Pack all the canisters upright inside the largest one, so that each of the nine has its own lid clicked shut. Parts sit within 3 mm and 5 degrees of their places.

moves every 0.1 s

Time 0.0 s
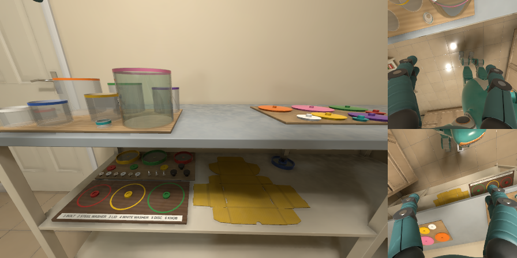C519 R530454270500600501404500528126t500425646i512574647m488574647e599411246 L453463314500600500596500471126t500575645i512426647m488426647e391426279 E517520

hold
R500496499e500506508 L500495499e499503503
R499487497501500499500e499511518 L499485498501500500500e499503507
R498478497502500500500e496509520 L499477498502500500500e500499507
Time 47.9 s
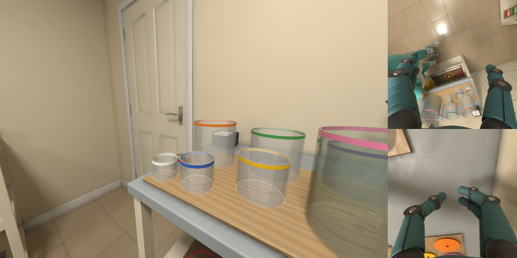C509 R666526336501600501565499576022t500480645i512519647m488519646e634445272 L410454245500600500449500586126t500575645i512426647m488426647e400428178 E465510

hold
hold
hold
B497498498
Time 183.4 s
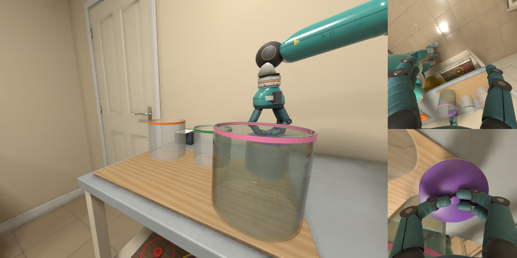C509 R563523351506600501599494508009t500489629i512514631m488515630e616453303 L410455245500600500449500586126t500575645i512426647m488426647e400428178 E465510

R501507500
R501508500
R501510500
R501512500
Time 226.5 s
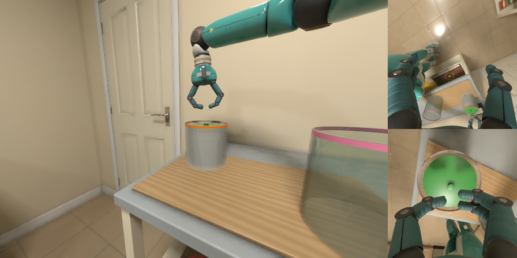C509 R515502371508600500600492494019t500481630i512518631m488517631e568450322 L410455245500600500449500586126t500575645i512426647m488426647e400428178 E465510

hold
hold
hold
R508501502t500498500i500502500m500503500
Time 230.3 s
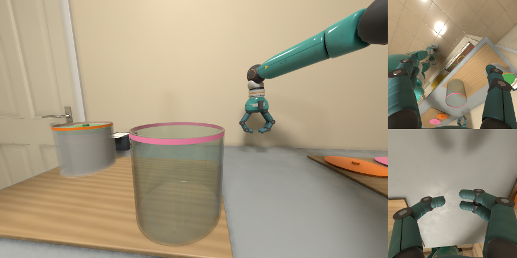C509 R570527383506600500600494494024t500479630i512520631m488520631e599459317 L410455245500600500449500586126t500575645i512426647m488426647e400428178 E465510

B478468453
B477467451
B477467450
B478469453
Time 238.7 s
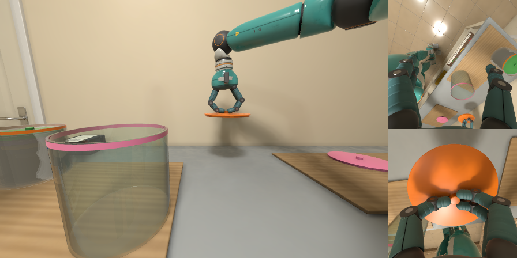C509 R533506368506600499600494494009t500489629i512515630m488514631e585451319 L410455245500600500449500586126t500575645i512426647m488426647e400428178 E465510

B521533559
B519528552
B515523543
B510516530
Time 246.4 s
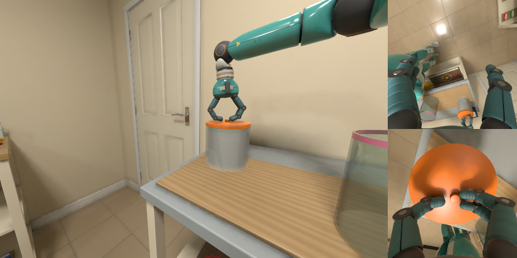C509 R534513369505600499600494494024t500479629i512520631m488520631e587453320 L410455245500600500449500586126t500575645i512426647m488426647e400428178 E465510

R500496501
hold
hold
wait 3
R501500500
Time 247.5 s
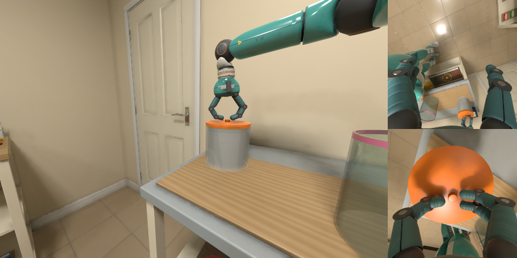C509 R535513369505600500600495494024t500479629i512520631m488520631e587453320 L410455245500600500449500586126t500575645i512426647m488426647e400428178 E465510

R500506500
hold
hold
R500501499t500500501
hold
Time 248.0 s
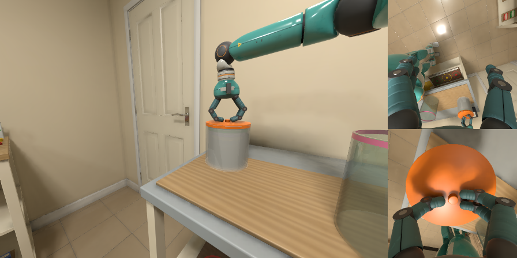C509 R535514369505600500600495494024t500479629i512520631m488520631e588454320 L410455245500600500449500586126t500575645i512426647m488426647e400428178 E465510

hold
Ri500499500m500499500
Rt500504500i500495500m500494499
hold
Ri500495500m500495500
Rt500503501i500495500m500495500
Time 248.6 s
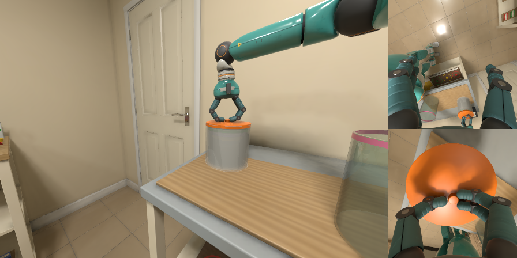C509 R535514369505600500600495494015t500483629i512515631m488515631e588454320 L410455245500600500449500586126t500575645i512426647m488426647e400428178 E465510

Ri500495500m500495500
Rt500503501i500495500m500495500
Rt500504500i500500499m500495500
Rt500499500i500501499m500498500
Rt500506496i500493496m500495497
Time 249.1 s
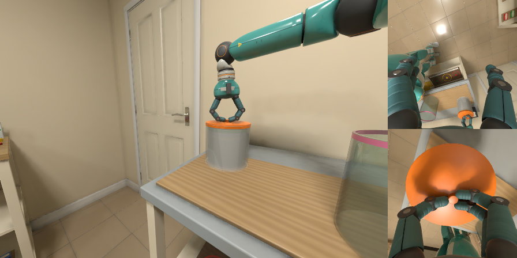C509 R535514369505600500600495494010t500485629i512514631m488510631e588454320 L410455245500600500449500586126t500575645i512426647m488426647e400428178 E465510

Rt500512492i500487493m500490493
Rt500517488i500484491m500486490
hold
R500499501t500514491i500486493m500488493
R500496501t500512493i500487494m500490494
R499491500
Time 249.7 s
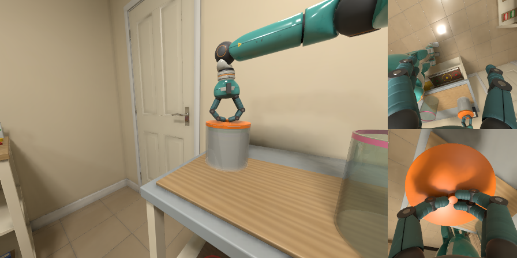C509 R535514369506600500600494494008t500486629i512512631m488509631e588454320 L410455245500600500449500586126t500575645i512426647m488426647e400428178 E465510

R499484499t500514491i500486493m500489493
R498475494500500501500t500516489i500484490m500487491
R496468488t500517487i500483488m500486490
R495463481
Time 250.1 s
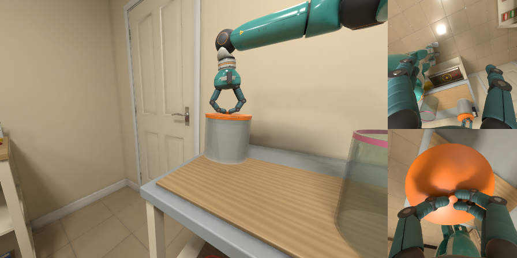C509 R534505366505600500600495494007t500486630i512512632m488509631e588451319 L410455245499600500449500586126t500575645i512426647m488426647e400428178 E465510

R494462474t500519487i500481488m500484490
R493463471e506484492
R493465469e505484492
R493465468e504487493
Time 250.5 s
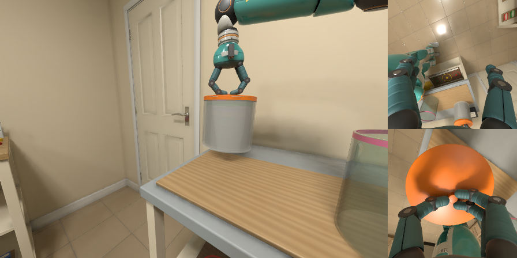C509 R532492355505600500600495494007t500486631i512512633m488509632e591445315 L410455245500600500449500586126t500575645i512426647m488426647e400428178 E465510

R493465468t500519485i500480486e503489494
R493466468e501487494
R493468467e501488494
R493468466e500487494
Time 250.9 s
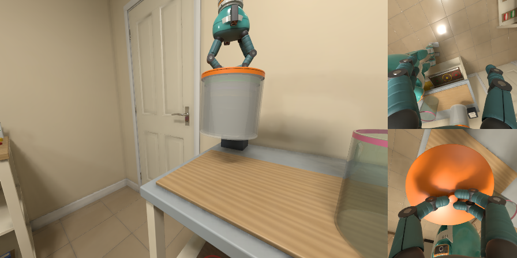C509 R529477339505600500600495494007t500486631i512512633m488508632e593440313 L410455245500600500449500586126t500575645i512426647m488426647e400428178 E465510

R493469467
R494473470
R495476473
R496480478
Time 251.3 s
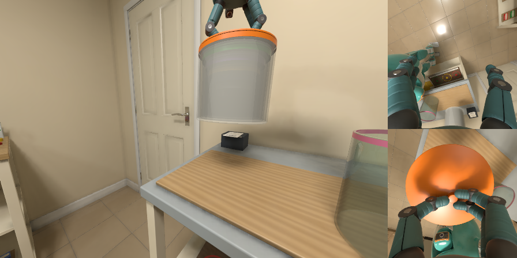C509 R527467327505600500600495494007t500486631i512512633m488508632e592435311 L410455245500600500449500586126t500575645i512426647m488426647e400428178 E465510

R497483482
R498486486
R498489490
R498492494
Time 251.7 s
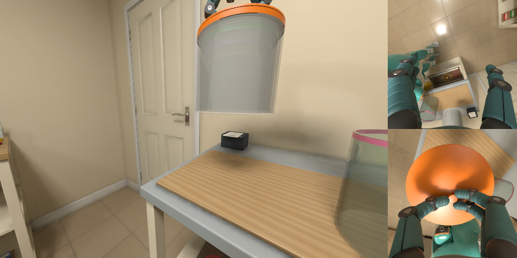C509 R526463321505600499600495494007t500486631i512512633m488508632e591433310 L410455245500600500449500586126t500575645i512426647m488426647e400428178 E465510

R499494497
R500496499
hold
hold
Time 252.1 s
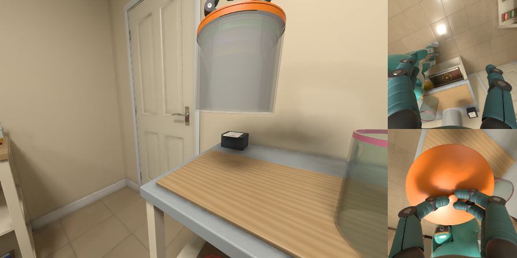C509 R526463321505600499600495494007t500486631i512512633m488508632e591433310 L410455245500600500449500586126t500575645i512426647m488426647e400428178 E465510

hold
hold
B499499499
B498499499
B496499499
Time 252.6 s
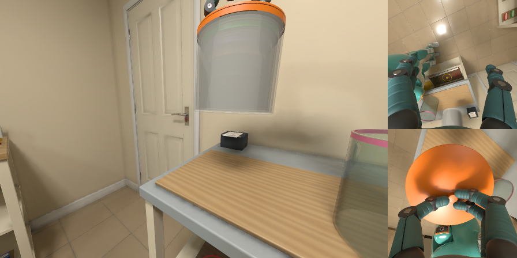C509 R526463321505600499600495494007t500486631i512512633m488508632e591433310 L410455245500600500449500586126t500575645i512426647m488426647e400428178 E465510

B495498498
Ri500480485 B495497497
B494497497
B492497497
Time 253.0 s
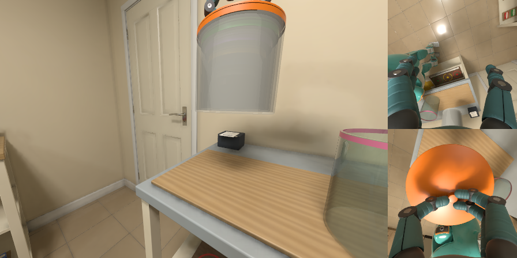C509 R526463321505600499600495494007t500486631i512512633m488508632e591433310 L410455245500600500449500586126t500575645i512426647m488426647e400428178 E465510

B491497496
B491496496
B490496495
B489495495
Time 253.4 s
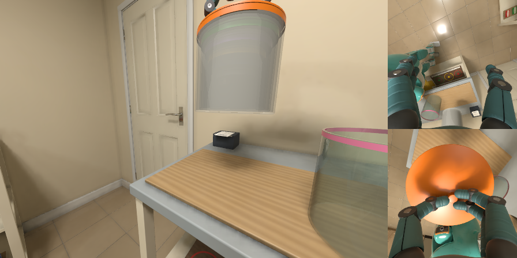C509 R526463321505600499600495494007t500486631i512512633m488508632e591433310 L410455245500600500449500586126t500575645i512426647m488426647e400428178 E465510

B488495494
B488494494
B487494494
B486494494
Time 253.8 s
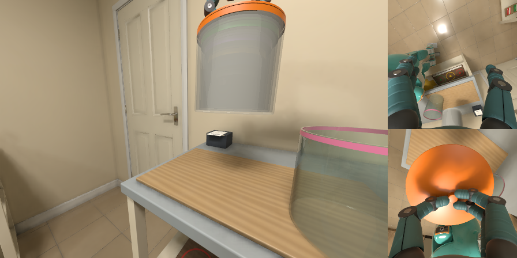C509 R526463321505600499600495494007t500486631i512512633m488508632e590433310 L410455245500600500449500586126t500575645i512426647m488426647e399428178 E465510

B486494494
B486494493
B485494493
B485493493
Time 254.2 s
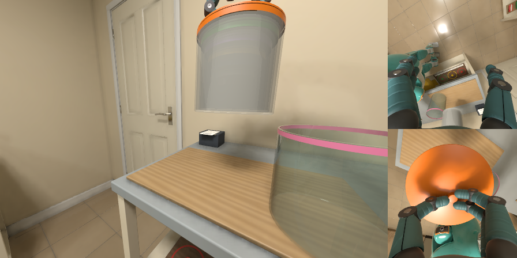C509 R526463321505600499600495494007t500486631i512512633m488508632e590433311 L410455245500600500449500586126t500575645i512426647m488426647e399428178 E465510

Rt500519486i500480484m500485489 B484493493
B484493493
B484493493
B484493493
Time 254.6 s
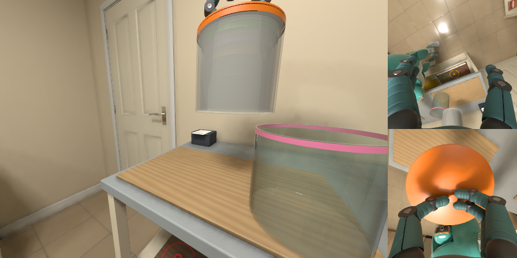C509 R526463321505600499600495494007t500486631i512512633m488508632e590433311 L410455245500600500449500586126t500575645i512426647m488426647e399428178 E465510

B484494493
B485494493
B485493493
B485493493
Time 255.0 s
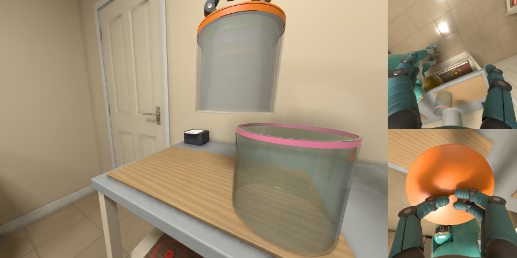C509 R526463321505600499600495494007t500486631i512512633m488508632e591433310 L410455245500600500449500586126t500575645i512426647m488426647e400428178 E465510

B485494493
B486494493
B486494493
B487494494
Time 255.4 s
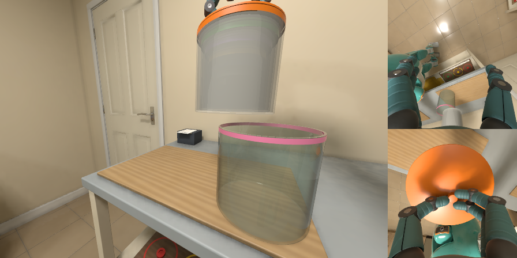C509 R526463321505600499600495494007t500486631i512512633m488508632e590433311 L410455245500600500449500586126t500575645i512426647m488426647e399428178 E465510

B487495494
B488495495
B489495495
B490495495
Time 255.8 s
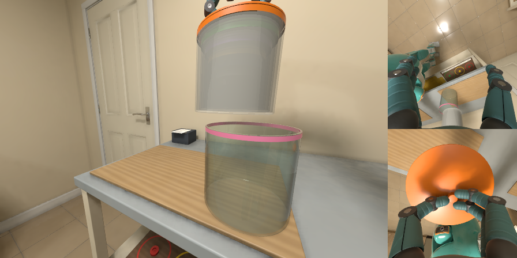C509 R526463321505600499600495494007t500486631i512512633m488508632e590433311 L410455245500600500449500586126t500575645i512426647m488426647e399428178 E465510

B491496495
B492496496
B492497497
B493497497
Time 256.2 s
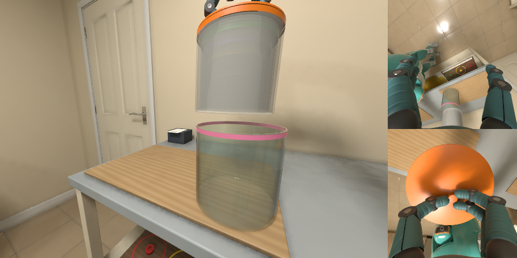C509 R526463321505600499600495494007t500486631i512512633m488508632e591433310 L410455245500600500449500586126t500575645i512426647m488426647e400428178 E465510

Ri500479483m500485490 B494498498
B496498498
B497499498
B498499499
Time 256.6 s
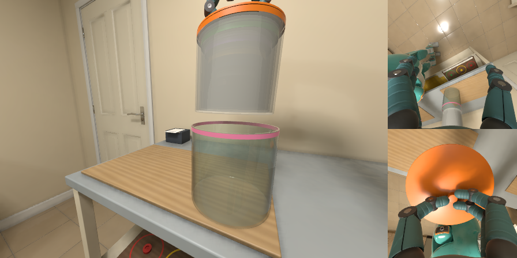C509 R526463321505600499600495494007t500486631i512512633m488508632e591433310 L410455245500600500449500586126t500575645i512426647m488426647e400428178 E465510

hold
hold
hold
hold
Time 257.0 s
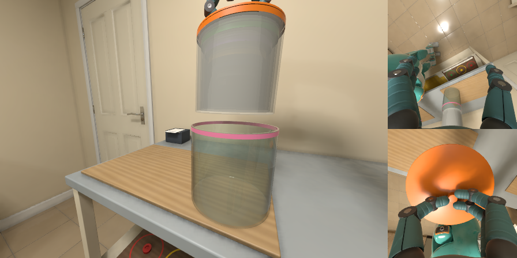C509 R526463321505600499600495494007t500486631i512512633m488508632e591433310 L410455245500600500449500586126t500575645i512426647m488426647e400428178 E465510

hold
hold
hold
hold
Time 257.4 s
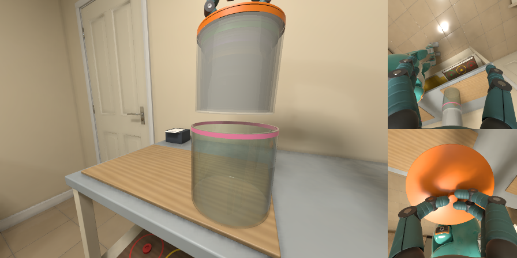C509 R526463321505600499600495494007t500486631i512512633m488508632e591433310 L410455245500600500449500586126t500575645i512426647m488426647e400428178 E465510

hold
hold
hold
R498499497500500499500
R497502495500500498500
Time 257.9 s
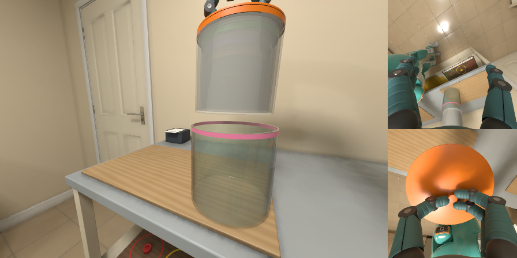C509 R526463321506600499600494494007t500486631i512512633m488508632e590433310 L410455245500600500449500586126t500575645i512426647m488426647e400428178 E465510

R497504495500500498500
R497502496500500498500
R498500498
hold
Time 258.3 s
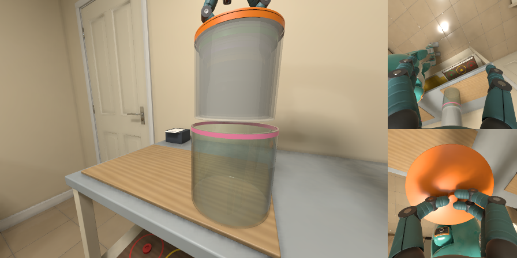C509 R525466319508600499599492494007t500486631i512512633m488508632e589433311 L410455245500600500449500586126t500575645i512426647m488426647e400428178 E465510

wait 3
R500496499
hold
R500496498
hold
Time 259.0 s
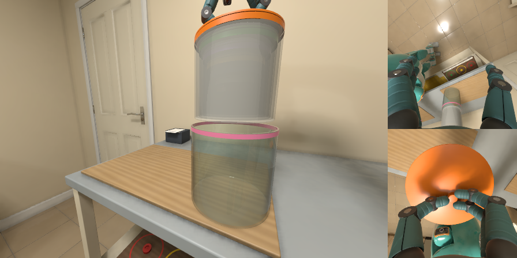C509 R525466319508600499599492494007t500486631i512512633m488508632e589433311 L410455245500600500449500586126t500575645i512426647m488426647e400428178 E465510

hold
hold
hold
R500497500501500500500
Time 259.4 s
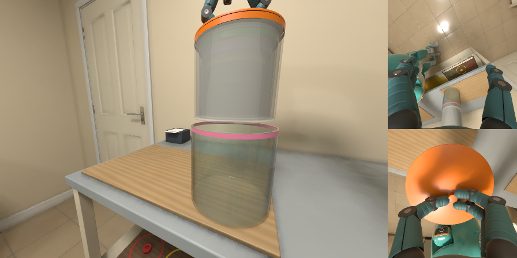C509 R525466319508600499599492494007t500486631i512512633m488508632e589433311 L410455245500600500449500586126t500575645i512426647m488426647e400428178 E465510

R500498500
R500500500
R500501500
R500506499
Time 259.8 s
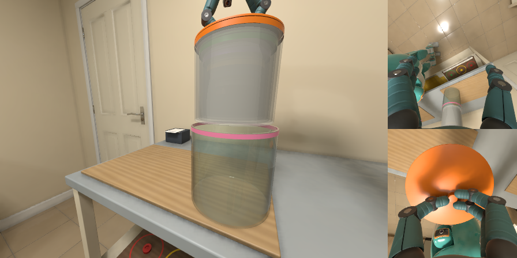C509 R525468320508600500599492494007t500486631i512512633m488508632e590434311 L410455245500600500449500586126t500575645i512426647m488426647e400428178 E465510

R500511499
R500519499
R500526499
R500531499
